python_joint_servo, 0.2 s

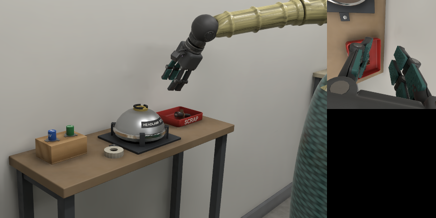R joints 126 29 68 108 88 64 -7, 775 13 170, 54 11 -84, 84 -8 53, 44. Torso joints 504. Camera -342 824 466, 79 -55 -28, -56 -83 5
arm.servo_j([2.201, 0.512, 1.191, 1.887, 1.531, 1.116, -0.127])
arm.gripper.move(0.044)
torso.move(0.504)

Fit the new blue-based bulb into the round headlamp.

arm.servo_j([2.214, 0.561, 1.214, 2.004, 1.307, 1.012, 0.083])
arm.gripper.move(0.045)
torso.move(0.505)
